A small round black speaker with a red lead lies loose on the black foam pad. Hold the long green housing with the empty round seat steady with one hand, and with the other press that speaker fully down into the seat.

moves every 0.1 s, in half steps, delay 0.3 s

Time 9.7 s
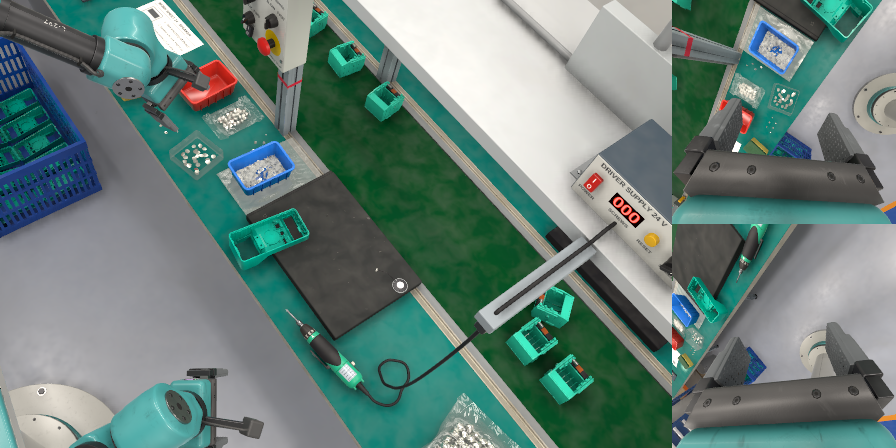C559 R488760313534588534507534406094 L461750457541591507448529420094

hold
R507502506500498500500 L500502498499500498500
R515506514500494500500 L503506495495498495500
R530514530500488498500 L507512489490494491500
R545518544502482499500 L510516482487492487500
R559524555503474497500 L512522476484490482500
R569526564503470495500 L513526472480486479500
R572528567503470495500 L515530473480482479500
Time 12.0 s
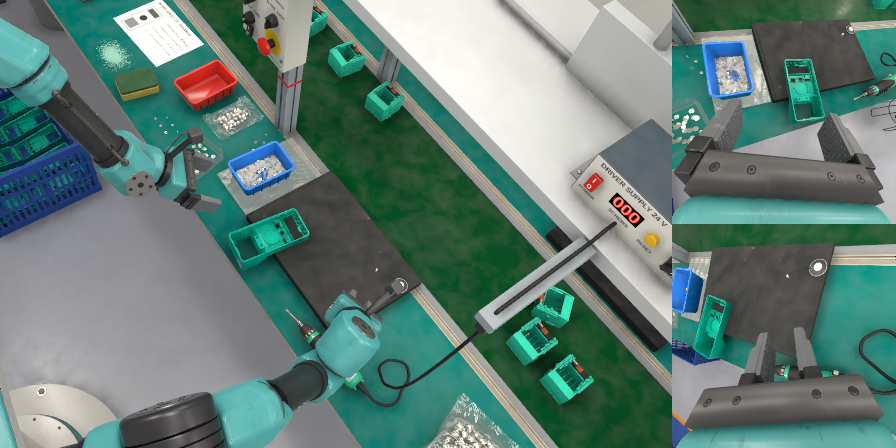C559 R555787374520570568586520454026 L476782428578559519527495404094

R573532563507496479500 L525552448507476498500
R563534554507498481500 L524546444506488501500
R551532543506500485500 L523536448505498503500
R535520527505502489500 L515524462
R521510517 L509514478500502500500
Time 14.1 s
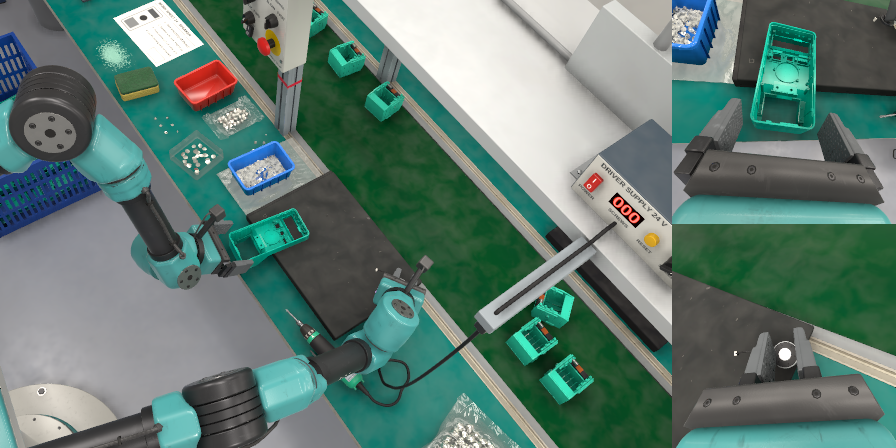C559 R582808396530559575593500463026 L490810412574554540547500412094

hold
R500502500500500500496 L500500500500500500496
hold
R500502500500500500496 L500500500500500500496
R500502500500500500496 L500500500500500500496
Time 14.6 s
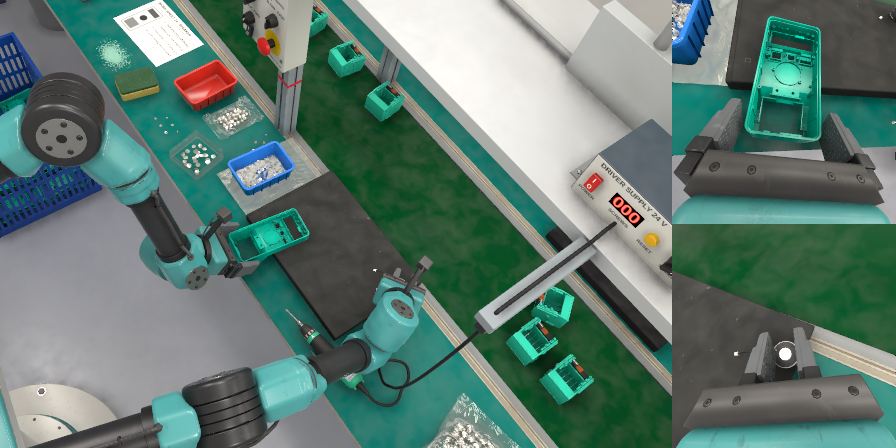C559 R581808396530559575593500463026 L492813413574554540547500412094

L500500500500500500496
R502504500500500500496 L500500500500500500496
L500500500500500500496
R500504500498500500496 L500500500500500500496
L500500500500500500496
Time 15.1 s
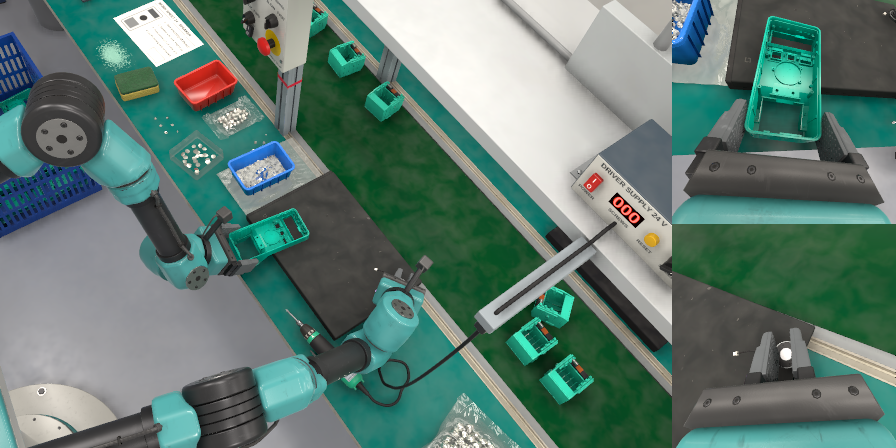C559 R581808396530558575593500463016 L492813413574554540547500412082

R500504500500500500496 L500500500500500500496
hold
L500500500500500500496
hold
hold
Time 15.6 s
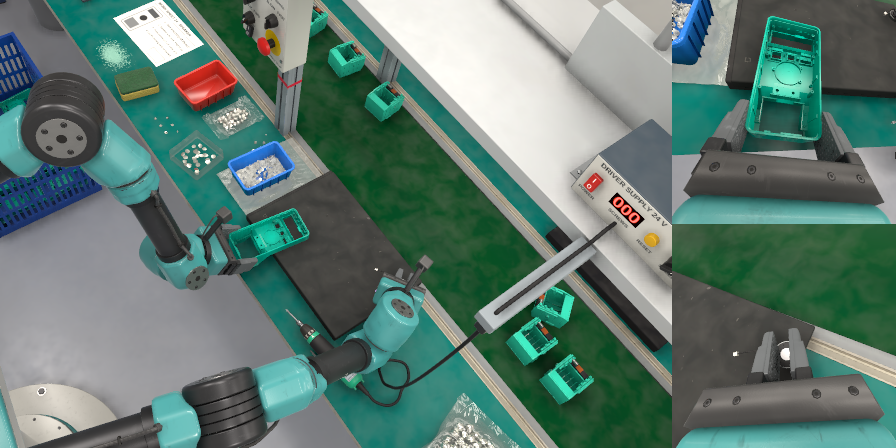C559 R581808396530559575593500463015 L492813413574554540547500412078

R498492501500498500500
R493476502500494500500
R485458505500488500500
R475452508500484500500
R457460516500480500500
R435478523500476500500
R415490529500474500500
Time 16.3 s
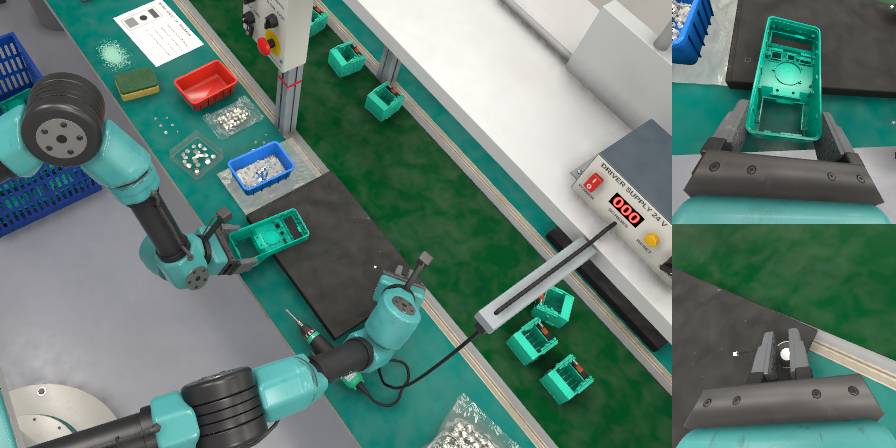C559 R579802397526559577595500469015 L492813413574554540547500412077

R404496533500472502500
R399500537500470502505
R397500535500468500500
R397500535500468500500
R399500534500470500500
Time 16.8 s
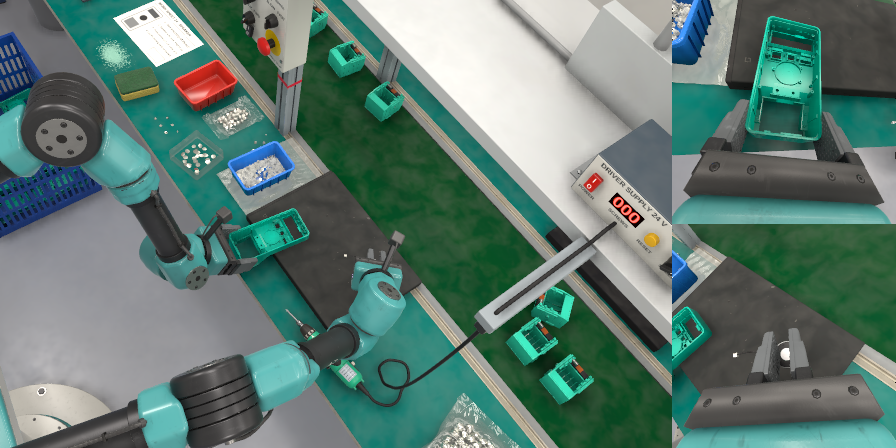C559 R558797405507559581600500492015 L492813413574554540547500412077

R399500535500470500500
R399500534500470500500
R397500533500470502500
R402500532500470502500
R415502529500474500500
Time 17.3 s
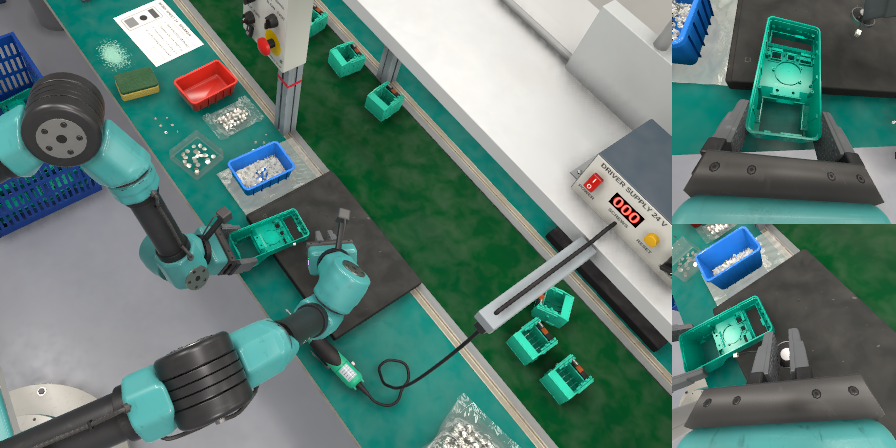C559 R530797415484559579598499520015 L492813413574554540547500412077

R431506523500480500500
R456516514500486500500
R480526506
R493526502
R500522502
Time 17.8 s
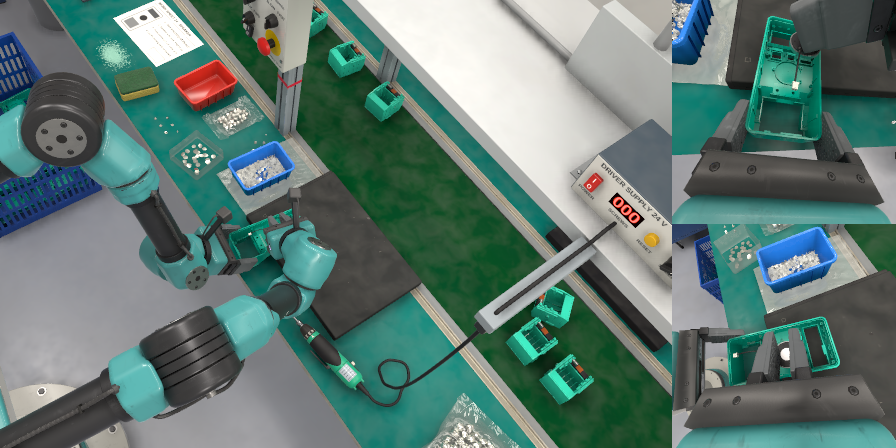C559 R507798422466559573591500543015 L492813413574554540547500412077

R502514500
R500506498
R500502500
hold
hold
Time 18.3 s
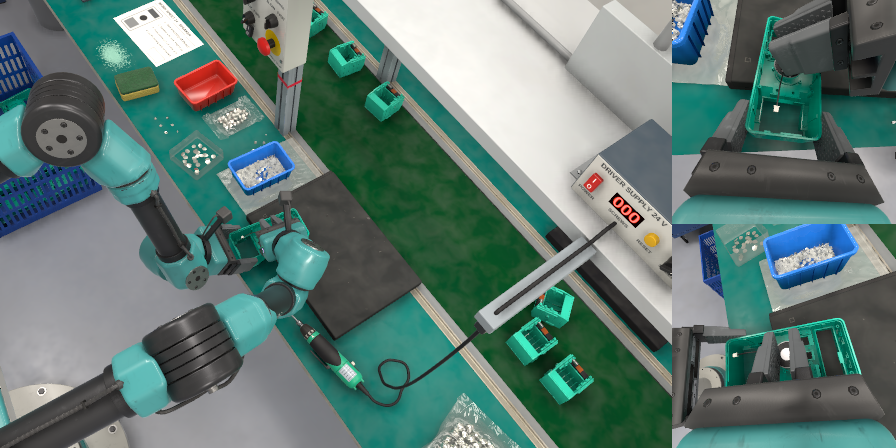C559 R506804423465559573590500544015 L492813413574554540547500412077

hold
R502504499
R507508498
R507510498
R502510500
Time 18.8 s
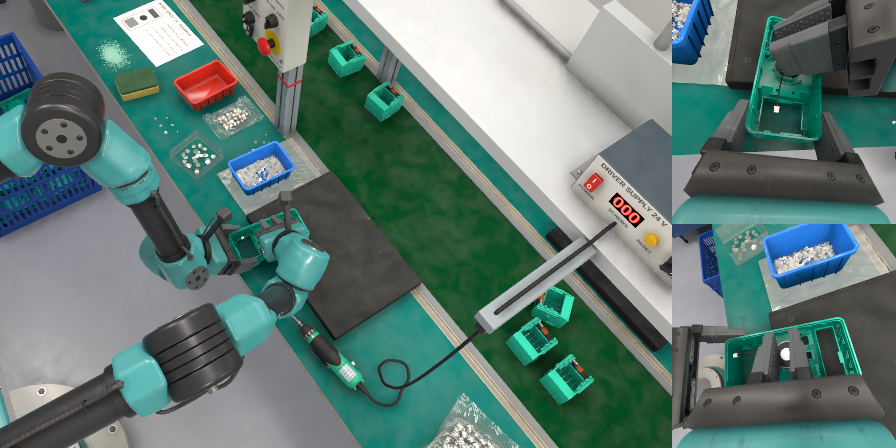C559 R506804423465559573590500544015 L492813413574554540547500412077

R500510500
R500510500
R500508500
R500506500
hold
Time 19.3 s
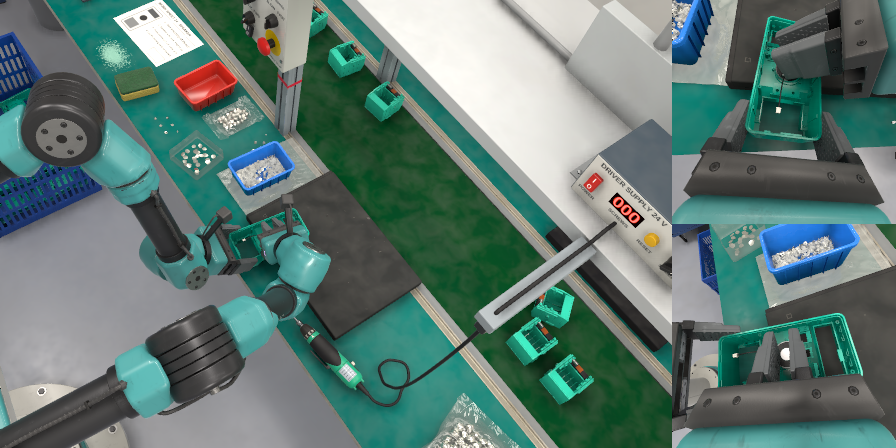C559 R507807423465559573590500544015 L492813413574554540547500412077

hold
hold
R500504500
R500502498
hold
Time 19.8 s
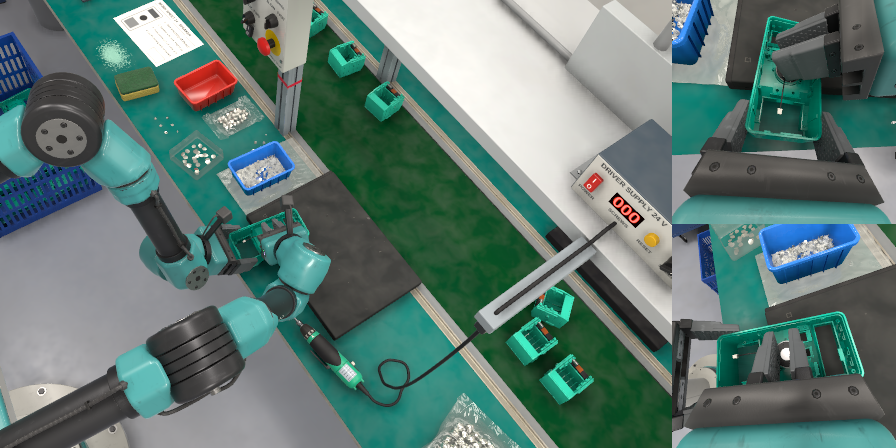C559 R507807423465559573590500544015 L492813413574554540547500412077

R503502497
R502502499
hold
R500502500
R500504500
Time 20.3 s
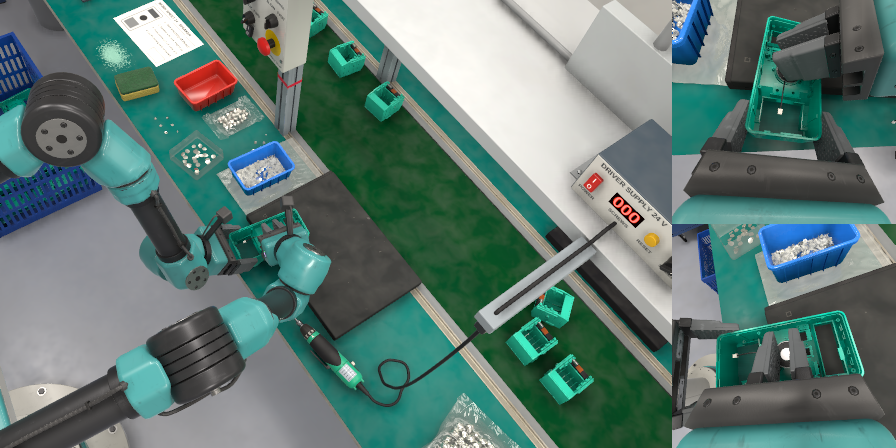C559 R507807422465559573590500544015 L493813413574554539547500412077

hold
hold
hold
R500506502
R500510502
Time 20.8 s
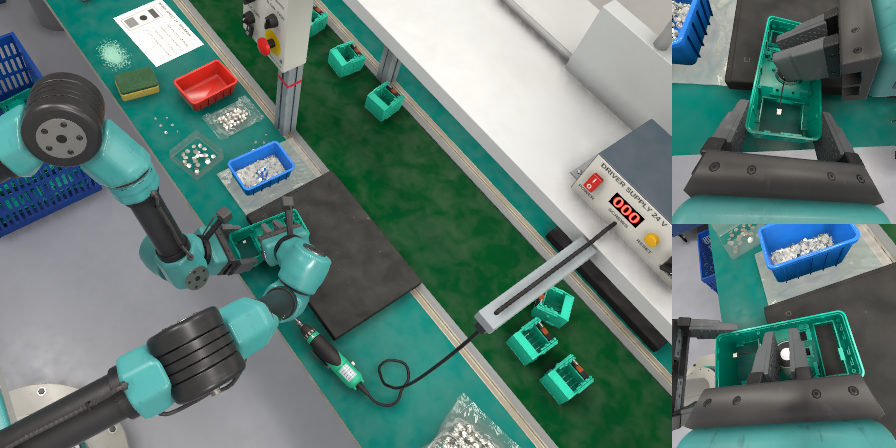C559 R507808422465559573590500544015 L492813413574554539547500412077

R497514503
R497518503
hold
R497520505
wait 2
R500512502
R500504500498500500511
R500502500
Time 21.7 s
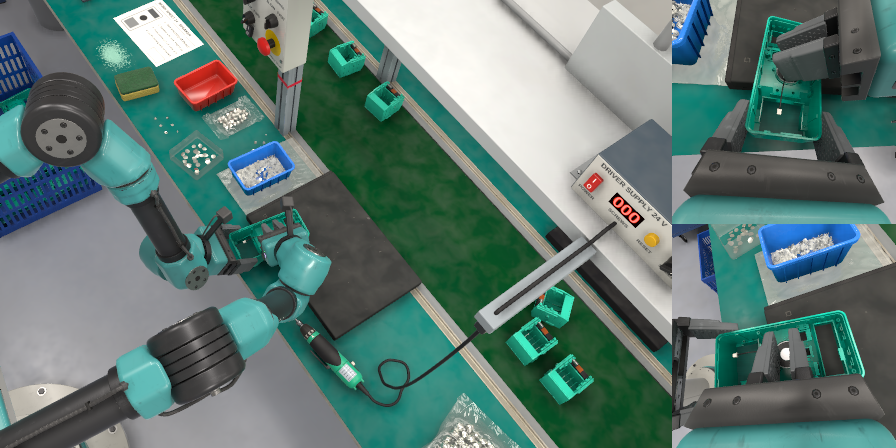C559 R507808422465558573590500544015 L492813413574554540547500412078

hold
hold
L502500500
hold
R500496500 L502500500500500500517
R500486498
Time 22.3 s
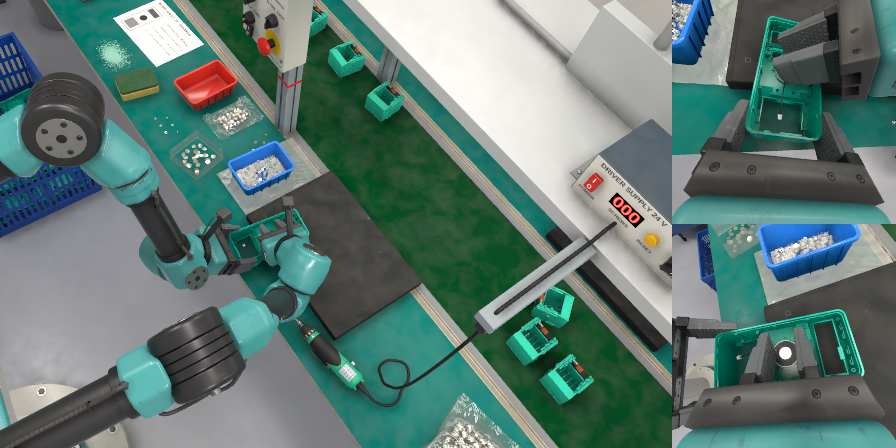C559 R507808422465559573590500544026 L492813413574554540547500412077

R500476498
R503464495
R505456489 L498498500
R511452478 L489490495
R519450465500498500540 L480480489
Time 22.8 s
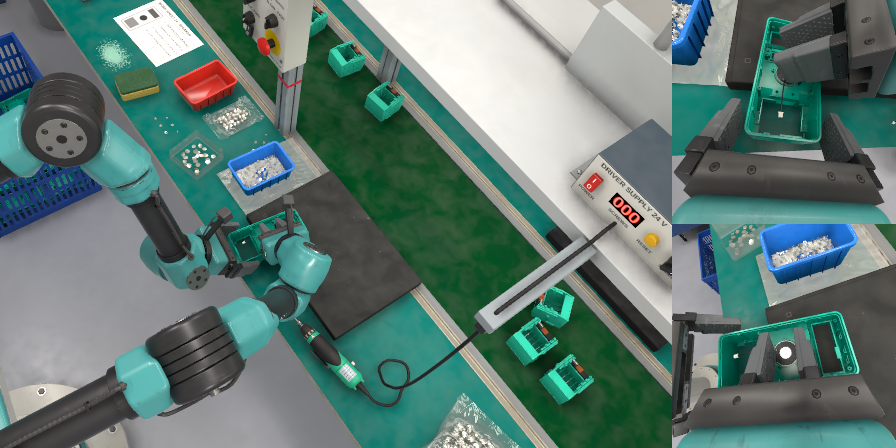C559 R507804422465559573590500544026 L493813413574554540547500412094

R524444450502498500540 L469470482
R528440443502500500540 L462462479
R527444449500500502540 L456450477
R522456458500500502540 L452444476
R515468471500500500538 L451442474
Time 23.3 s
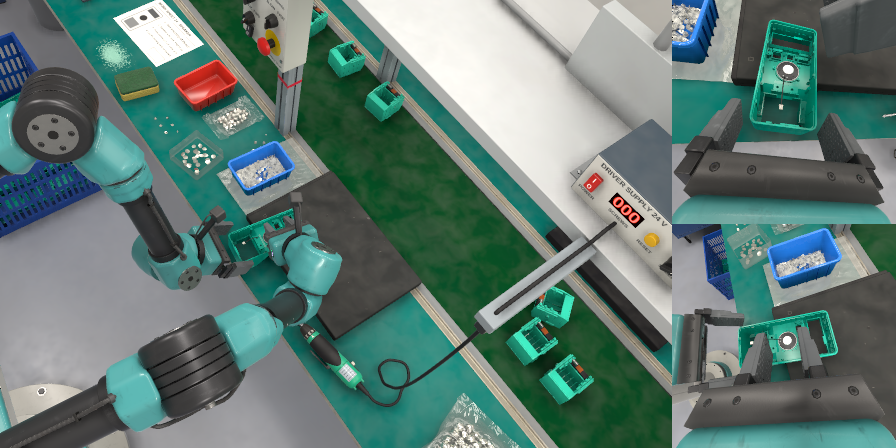C559 R512790412465559573590499544043 L487808410574554540547500412094

R509480480 L455446475
R504490491 L467458482
L478474489
L489488493
hold
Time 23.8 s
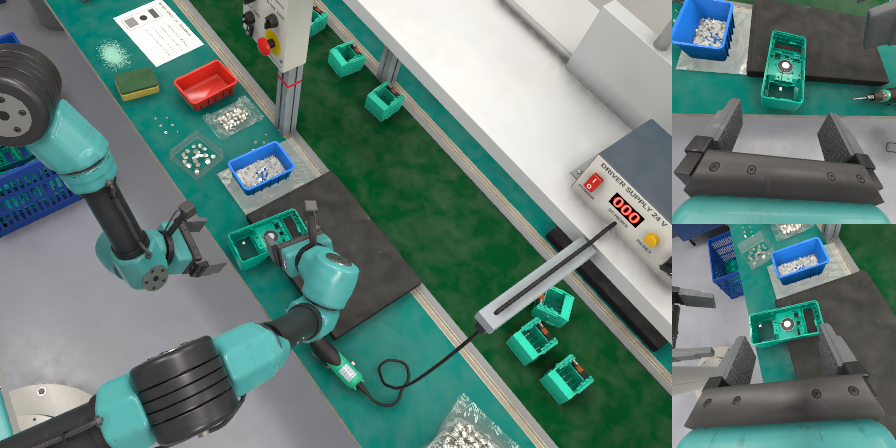C559 R516780403464559573590500544088 L475793403574554540547500412094

hold
hold
hold
hold
hold
